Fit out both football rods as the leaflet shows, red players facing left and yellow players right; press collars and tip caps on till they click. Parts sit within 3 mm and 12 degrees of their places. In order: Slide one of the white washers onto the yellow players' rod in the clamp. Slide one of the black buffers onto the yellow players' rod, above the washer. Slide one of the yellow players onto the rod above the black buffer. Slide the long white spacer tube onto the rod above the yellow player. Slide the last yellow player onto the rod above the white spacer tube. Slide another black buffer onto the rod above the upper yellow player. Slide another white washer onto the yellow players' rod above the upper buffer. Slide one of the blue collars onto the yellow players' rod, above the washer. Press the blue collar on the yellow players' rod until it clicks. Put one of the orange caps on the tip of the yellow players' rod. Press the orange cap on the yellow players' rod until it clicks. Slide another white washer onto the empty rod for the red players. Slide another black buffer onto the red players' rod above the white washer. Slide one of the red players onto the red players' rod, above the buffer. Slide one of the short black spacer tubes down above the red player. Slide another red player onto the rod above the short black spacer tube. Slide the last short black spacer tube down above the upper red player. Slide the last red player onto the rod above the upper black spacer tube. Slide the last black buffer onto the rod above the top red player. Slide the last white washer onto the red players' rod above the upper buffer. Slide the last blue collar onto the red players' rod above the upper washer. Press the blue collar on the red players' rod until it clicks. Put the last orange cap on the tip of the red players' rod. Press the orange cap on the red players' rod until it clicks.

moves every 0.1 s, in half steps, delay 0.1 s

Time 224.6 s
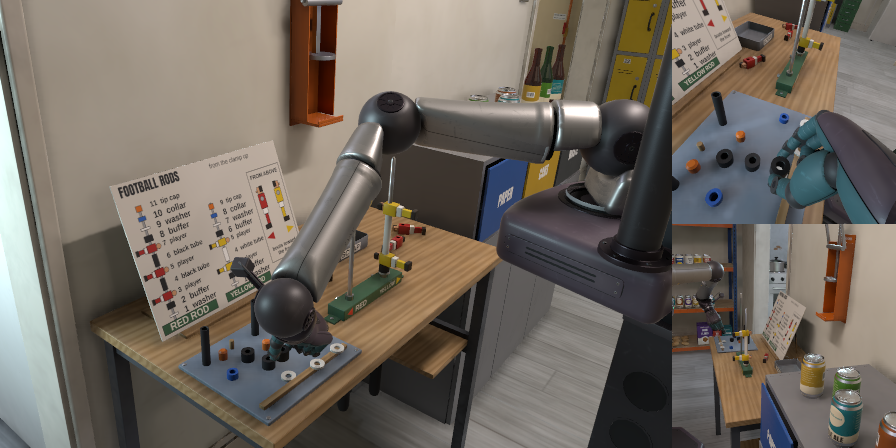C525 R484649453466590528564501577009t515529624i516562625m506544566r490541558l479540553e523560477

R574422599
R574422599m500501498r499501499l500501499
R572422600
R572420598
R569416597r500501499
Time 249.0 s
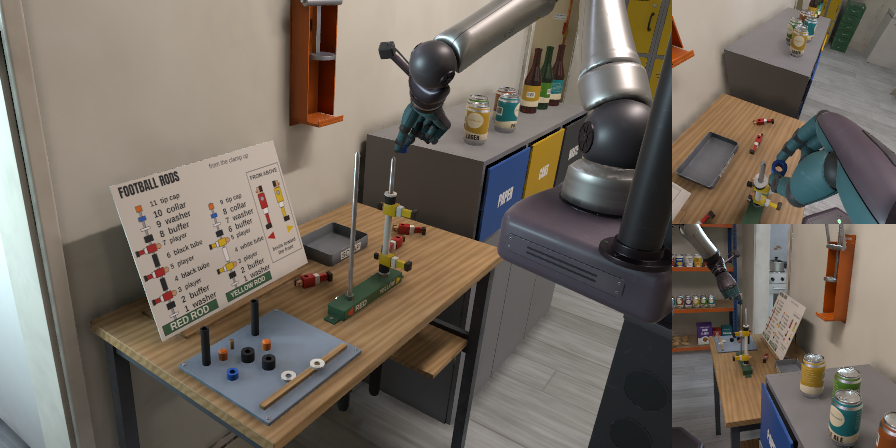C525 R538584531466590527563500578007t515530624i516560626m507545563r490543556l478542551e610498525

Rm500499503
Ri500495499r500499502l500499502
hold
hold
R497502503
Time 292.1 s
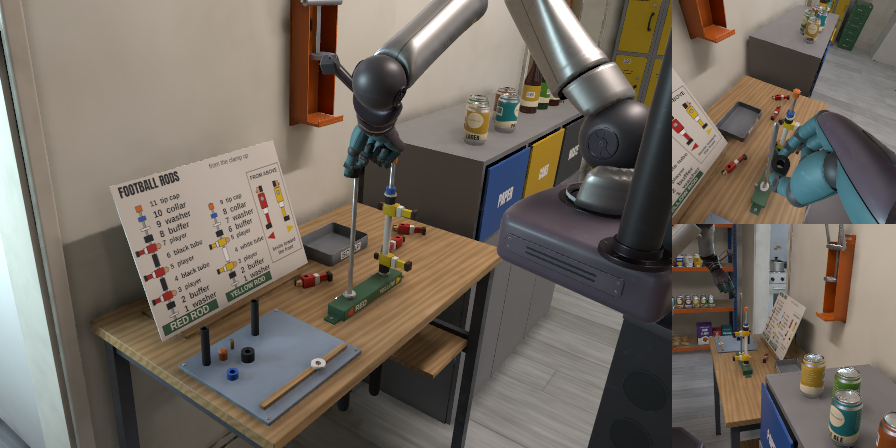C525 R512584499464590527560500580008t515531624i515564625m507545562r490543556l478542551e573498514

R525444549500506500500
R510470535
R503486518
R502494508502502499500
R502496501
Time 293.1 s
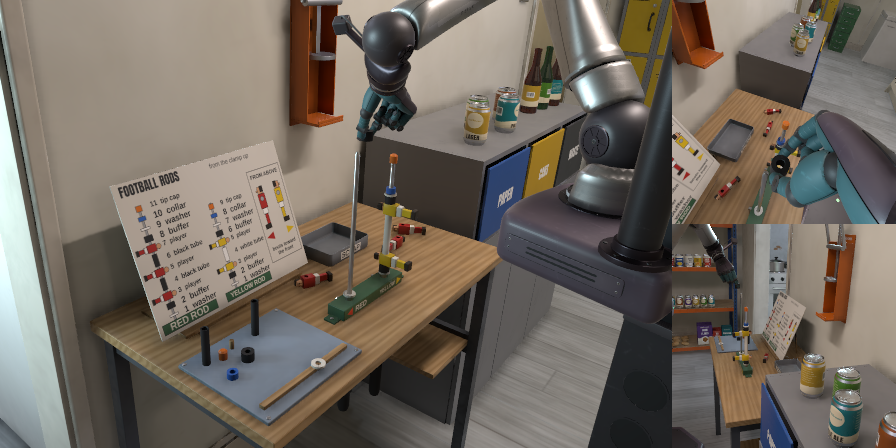C525 R517572509466590528564500577008t515531624i515564625m507545562r490543556l478542551e586492514

R483516513
R488518510
R493520506
R499524502
R502528499
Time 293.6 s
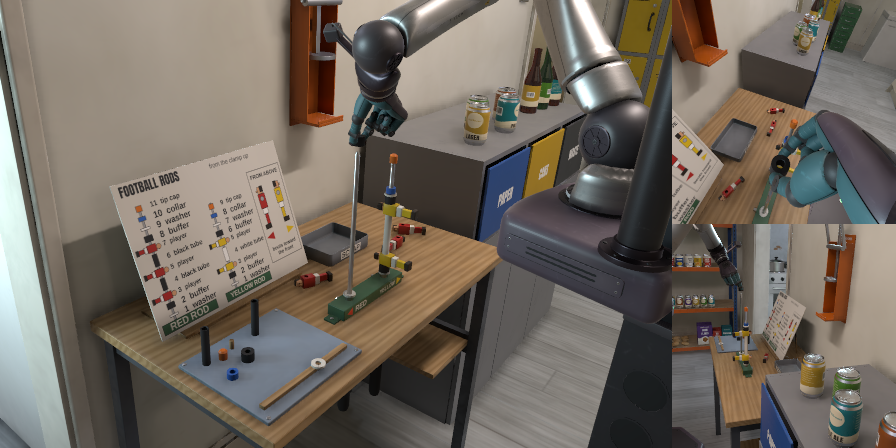C525 R514576511466590528564500577008t515531624i515564625m507545562r490543556l478542551e583495516

R504530499
R504534499
R504546499
R502562499e468534520
R502584501e457548525
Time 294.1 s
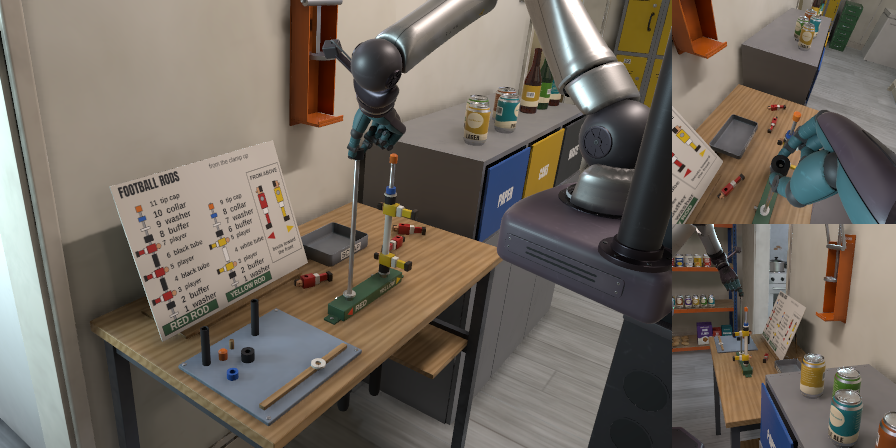C525 R514583511466590528564500577008t515531624i515564625m507545562r490543556l478542551e579498517

R502606501e445560526
R502622499e436570525
R502630499e434576523
R504632499e433584519
R504634499e436588516
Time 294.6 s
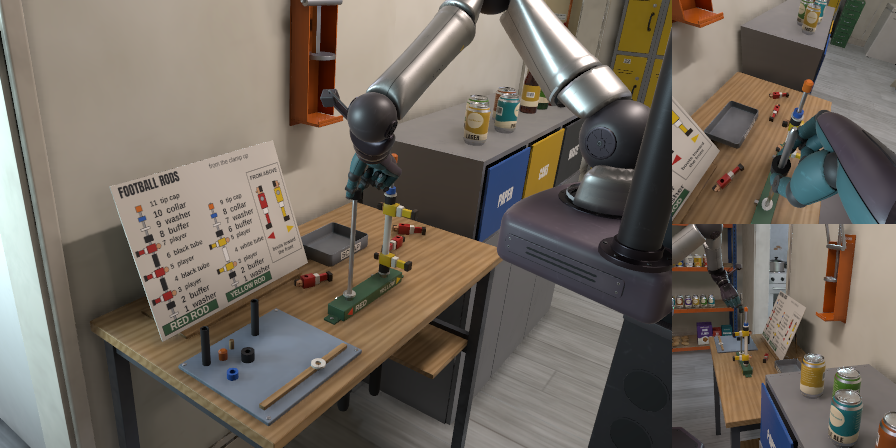C525 R513605511466590528564500577008t514531624i515564625m507545562r490543556l478542551e568510522

R504634499e439592513
R504634499
R504634499
R502632499t503513497
R502622499
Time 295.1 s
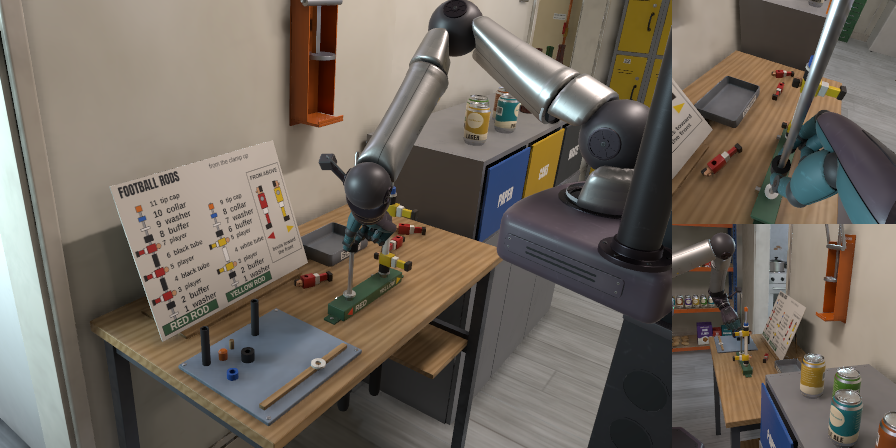C525 R514633511466590528564500577008t514531624i515564625m507545562r490543556l478542551e555529524

R504604501e468584497
R502578501
R502552501
R502528499
hold
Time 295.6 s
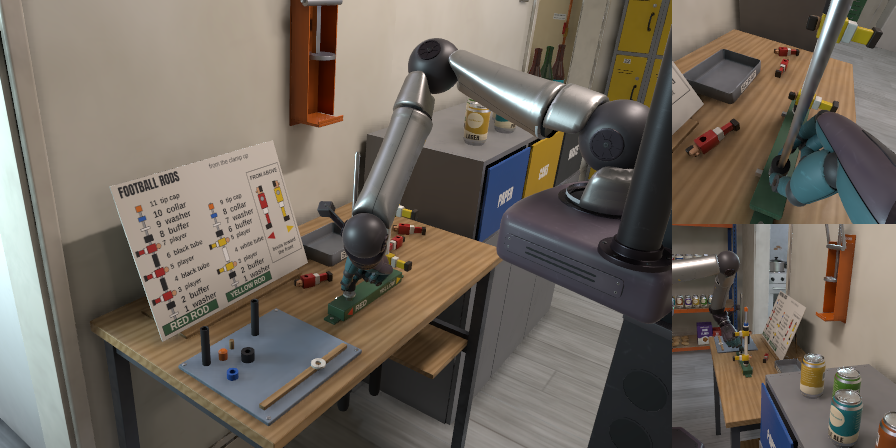C525 R514653511466590528564500577008t514531624i515564625m507545562r490543556l478542551e548545524

hold
hold
Rt502510497i501490497
Rt501503499i501497499
Rt500499500i500501500
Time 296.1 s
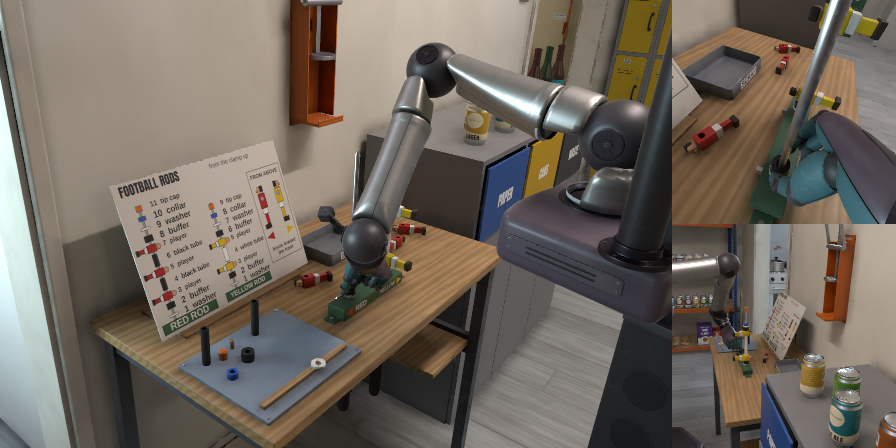C525 R514655511466590528564500577009t515531624i515564625m507545562r490543556l478542551e548546523

Rt500497500i500503500
Rt500496500i500504500
hold
Rt500496500i500501500m500499503r500498502l500499502
Ri500501500m500499506r500499504l501498503
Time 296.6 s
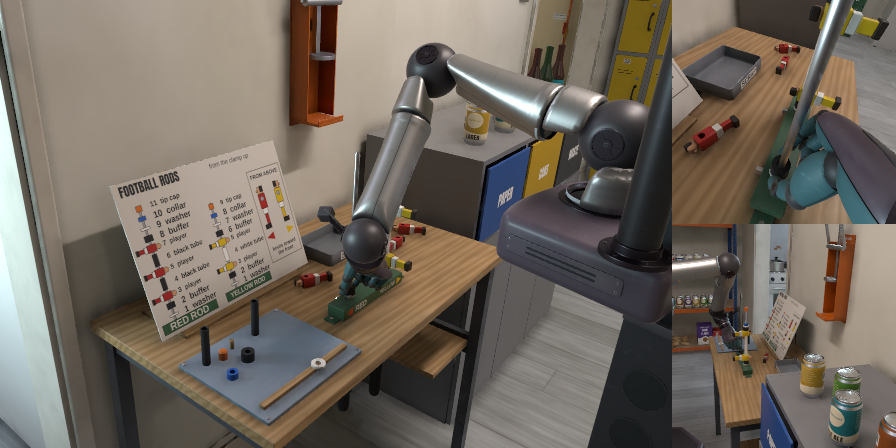C525 R514655511466590528564500577015t515526624i515569625m507545563r490543556l478542551e548546523

R504496499m500500507r500497504l501498506
R509484495m500500506r500499505l500500504
R516468489m500500502r500500504l500500503
R520460482m500500502r500500504l500500502
R522460475501496502500m500500502r500500502
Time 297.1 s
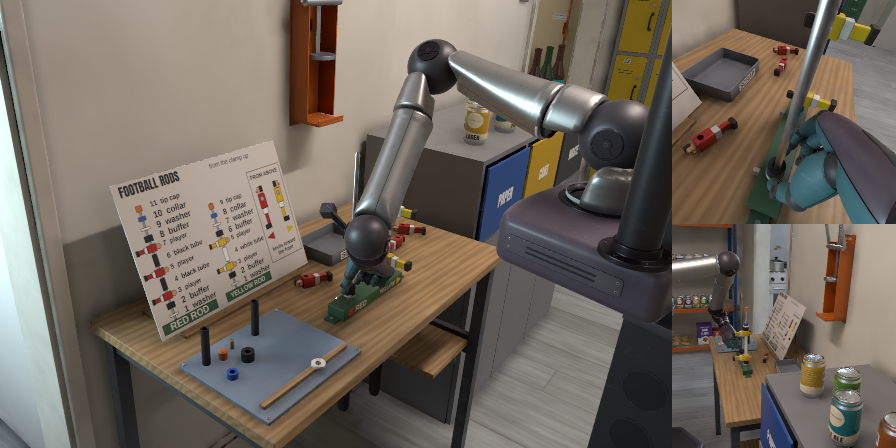C525 R515652510466590528564500577018t514524624i515570625m507544570r490541563l478540557e548545523

R510466462499490504500m500500503r500500502l501500501
R495472447500480506500r500500502l501500501
R474480431498470509500m499500502
R457484423499462511500l500499501
R444484427497458511500e474494466
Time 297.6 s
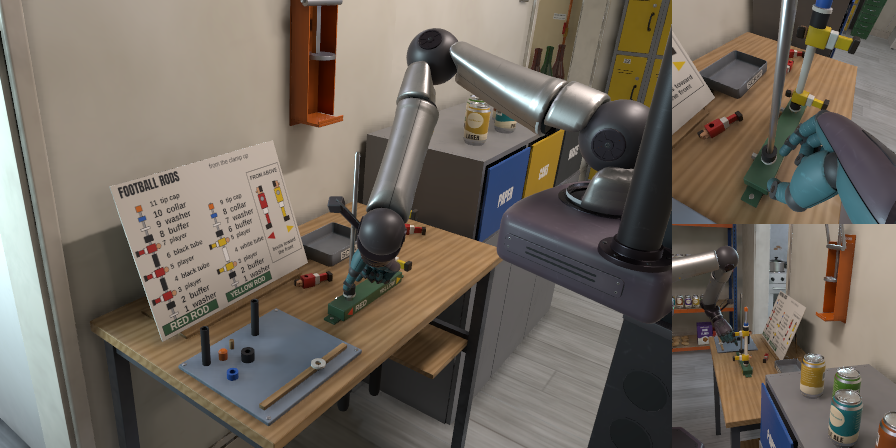C525 R514646500460589523554502584017t514524624i515570625m506543574r490540566l479540559e547540521

R435480440495454510500e488488479
R426472465491454507500
R417460493490452501500
R411448523490454495500
R407438547488454489500
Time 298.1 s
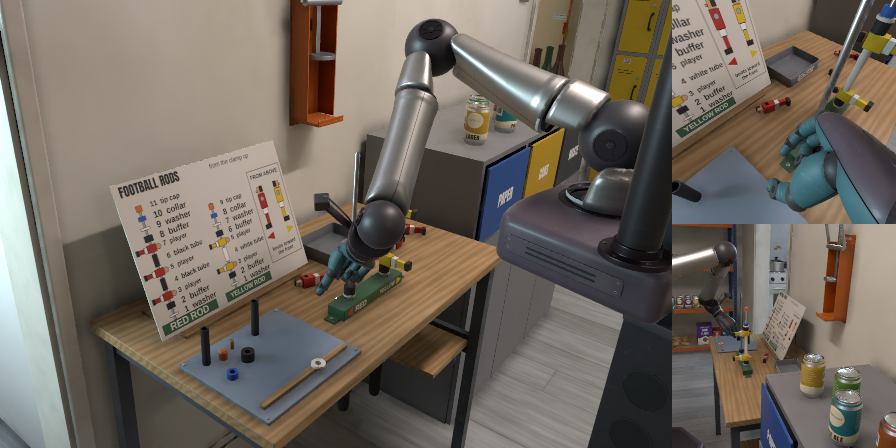C525 R498641491452587505525508597018t514524624i515570625m506543574r490540566l478539560e545535517

R407434568489456482500
R412434584488456479500e569450538
R421444595489458476500e563468538
R437456606490458472500e552488537
R459476612493462469500e540506536
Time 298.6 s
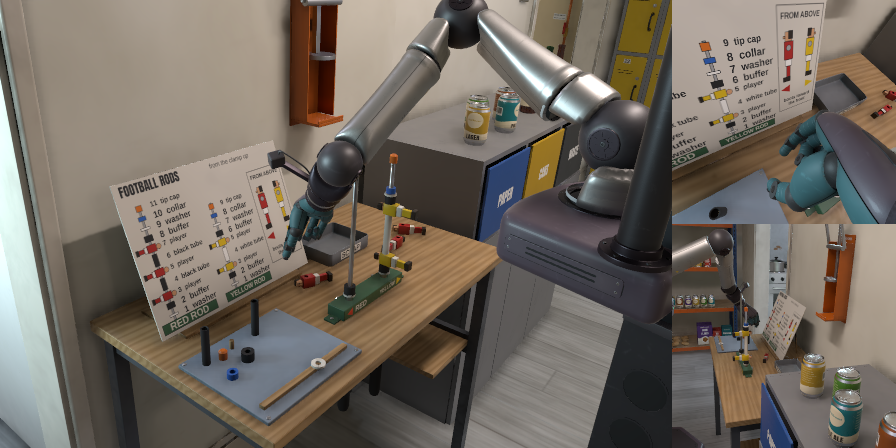C525 R480629506466593484496516599018t514524624i515570625m506543574r490540566l478539560e558524524

R481494616494464464500
R506520615495466462500
R528542611497468461500
R547564597500464463500
R559580577500462465500
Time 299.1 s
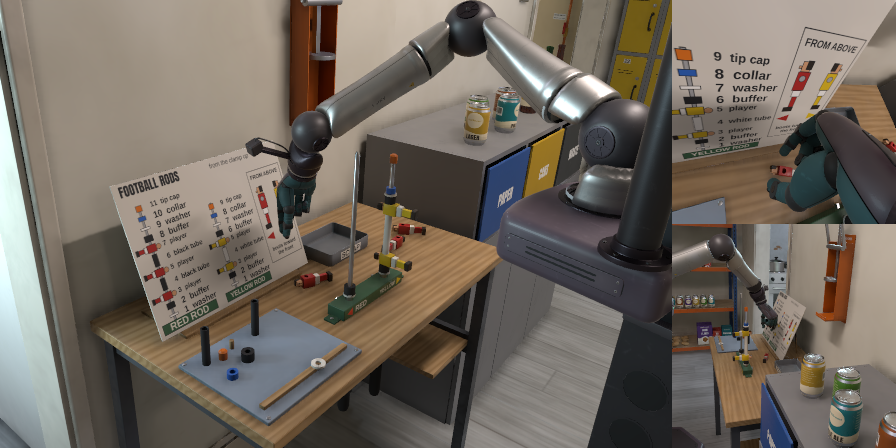C525 R480632529497597475477524595018t515524624i515570625m506543574r490540566l478539560e565528531

R567590553501460468500
R570592532503460474500
R561580516503466482500
R547560505503474489500
R529536500503484495500
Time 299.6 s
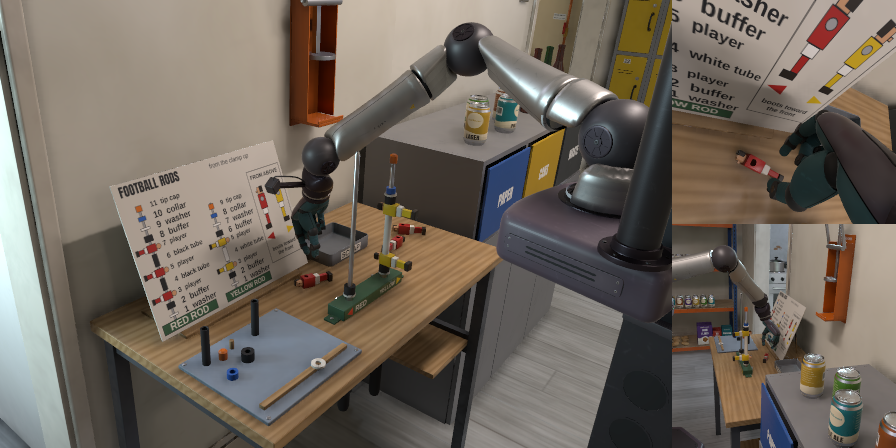C525 R494649538522595478458529586018t515524624i515570625m506543574r490540566l478539560e567538536

R514516498501492498500
hold
R502500499
hold
hold
R499508498
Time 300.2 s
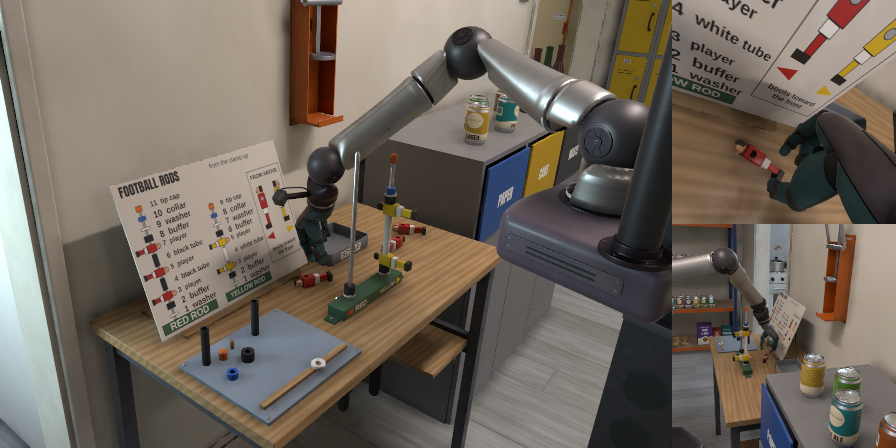C525 R496653538525595480454529584018t515524624i515570625m506543574r490540566l478539560e567540537

R495520495
R490536493500498500500
R487548489
R489548491
R492540494
